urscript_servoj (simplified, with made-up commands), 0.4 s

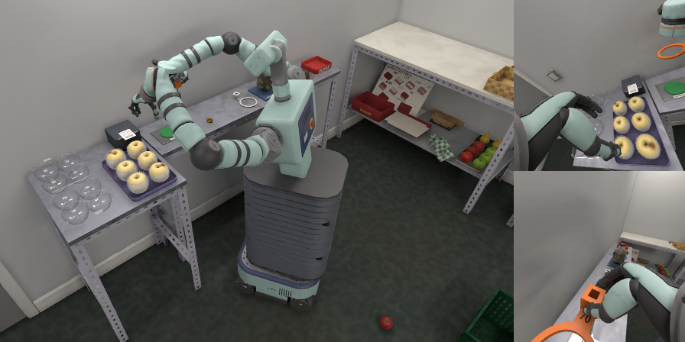R joints 136 21 -116 65 -131 143 -54, 576 -95 1099, 51 -31 -81, -49 -87 3, 23, tips 13 19 105, 17 55 105, 2 55 104. L joints -41 121 87 100 133 -92 69, 468 304 1201, 0 -17 -99, -100 0 0, 58, tips 12 -4 104, 18 -75 105, 3 -75 106. Torso joints 196. Base. Camera -249 1233 1947, 23 -70 -67, -94 -33 1
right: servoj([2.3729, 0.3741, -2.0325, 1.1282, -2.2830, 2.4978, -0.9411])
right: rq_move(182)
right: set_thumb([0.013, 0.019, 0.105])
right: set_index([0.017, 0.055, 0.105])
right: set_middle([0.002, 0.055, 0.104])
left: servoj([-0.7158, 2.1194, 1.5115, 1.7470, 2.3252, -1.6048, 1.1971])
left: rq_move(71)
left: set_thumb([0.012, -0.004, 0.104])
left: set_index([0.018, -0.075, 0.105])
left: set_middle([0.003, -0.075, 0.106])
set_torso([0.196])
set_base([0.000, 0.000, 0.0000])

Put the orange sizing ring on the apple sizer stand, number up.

right: servoj([2.3567, 0.4020, -1.9980, 1.1817, -2.2945, 2.4694, -0.8866])
right: rq_move(228)
right: set_thumb([0.019, 0.063, 0.081])
right: set_index([0.017, 0.027, 0.091])
right: set_middle([0.004, 0.040, 0.098])
left: set_thumb([0.013, -0.004, 0.104])
left: set_index([0.018, -0.074, 0.105])
left: set_middle([0.003, -0.074, 0.105])
set_base([0.000, 0.000, 0.0002])
